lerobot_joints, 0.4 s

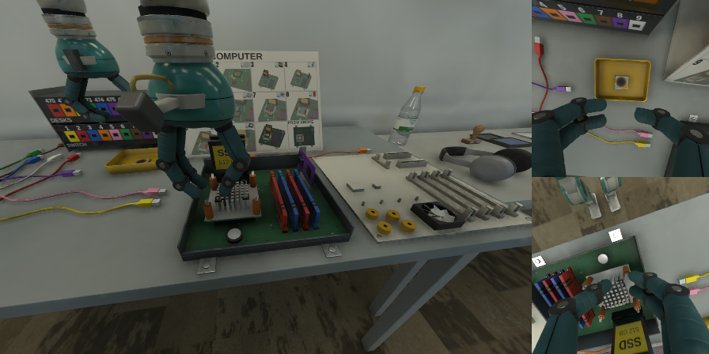R joints 101 29 -85 96 90 -78 13, 410 37 90, 1 0 -100, 26 97 0, 23, tips 0 -21 146, 12 19 146, -12 19 147. L joints 91 46 -70 51 -94 84 -62, 647 264 126, 9 1 -100, 6 -100 -1, 33, tips 0 26 130, 12 -24 131, -12 -25 131. Torso joints 467. Base. Head -8 33. Camera 196 -12 236, 83 -12 -54, -14 -99 0
{"right_j1.pos": 101.4, "right_j2.pos": 29.3, "right_j3.pos": -85.4, "right_j4.pos": 96.4, "right_j5.pos": 90.1, "right_j6.pos": -77.7, "right_j7.pos": 13.2, "right_grip.pos": 18, "right_thumb_x.pos": 0.0, "right_thumb_y.pos": -20.7, "right_thumb_z.pos": 145.8, "right_index_x.pos": 11.5, "right_index_y.pos": 19.3, "right_index_z.pos": 146.5, "right_middle_x.pos": -11.5, "right_middle_y.pos": 19.5, "right_middle_z.pos": 146.7, "left_j1.pos": 91.1, "left_j2.pos": 45.9, "left_j3.pos": -70.2, "left_j4.pos": 51.4, "left_j5.pos": -94.0, "left_j6.pos": 84.2, "left_j7.pos": -61.8, "left_grip.pos": 26, "left_thumb_x.pos": 0.0, "left_thumb_y.pos": 26.0, "left_thumb_z.pos": 130.1, "left_index_x.pos": 11.5, "left_index_y.pos": -24.5, "left_index_z.pos": 130.7, "left_middle_x.pos": -11.5, "left_middle_y.pos": -24.6, "left_middle_z.pos": 130.9, "t1.pos": 467.4, "forward.pos": 0.0, "left.pos": 0.0, "turn_left.pos": 0.0, "pan.pos": -8.1, "tilt.pos": 32.9}

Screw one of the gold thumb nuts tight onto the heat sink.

{"right_j1.pos": 99.4, "right_j2.pos": 45.1, "right_j3.pos": -84.7, "right_j4.pos": 110.0, "right_j5.pos": 90.1, "right_j6.pos": -77.7, "right_j7.pos": 6.4, "right_grip.pos": 18, "right_thumb_x.pos": 0.0, "right_thumb_y.pos": -20.3, "right_thumb_z.pos": 145.8, "right_index_x.pos": 11.5, "right_index_y.pos": 19.5, "right_index_z.pos": 146.5, "right_middle_x.pos": -11.5, "right_middle_y.pos": 19.9, "right_middle_z.pos": 146.7, "left_j1.pos": 91.2, "left_j2.pos": 46.2, "left_j3.pos": -70.1, "left_j4.pos": 51.9, "left_j5.pos": -94.0, "left_j6.pos": 84.3, "left_j7.pos": -61.6, "left_grip.pos": 26, "left_thumb_x.pos": 0.0, "left_thumb_y.pos": 26.3, "left_thumb_z.pos": 130.1, "left_index_x.pos": 11.5, "left_index_y.pos": -24.1, "left_index_z.pos": 130.8, "left_middle_x.pos": -11.5, "left_middle_y.pos": -24.1, "left_middle_z.pos": 130.8, "t1.pos": 466.6, "forward.pos": 0.0, "left.pos": -0.2, "turn_left.pos": 0.0, "pan.pos": -8.1, "tilt.pos": 32.9}
